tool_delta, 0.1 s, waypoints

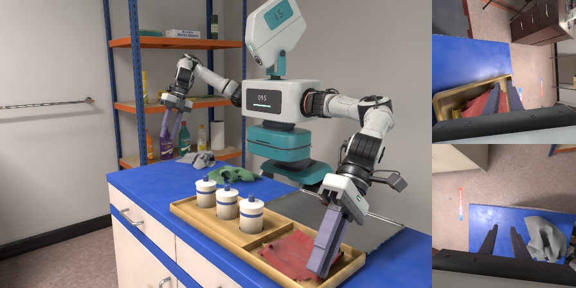R -206 278 1286, -29 94 -19, 78 34 53, 35. L 184 364 510, -48 74 -47, -58 -67 -47, 21. Base. Camera 404, 0 24 97, 100 1 0

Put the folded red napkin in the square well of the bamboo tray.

R500499500501500500500 L500507493500500500504 B501500500
